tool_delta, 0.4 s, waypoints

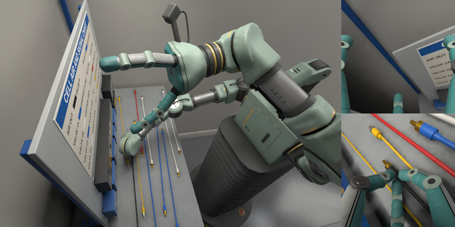R -167 867 583, -15 72 68, 15 70 -70, 7, tips 0 -14 147, 11 3 146, -9 3 147. L -68 196 236, -92 17 -34, -35 0 94, 142, tips 0 82 147, 71 -41 147, -71 -41 147. Base. Camera 1732, 6 74 67, 100 -8 0

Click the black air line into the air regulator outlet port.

R501506507500500500493t500509496i492498496m507499496 L500501501500499500500 B500500500
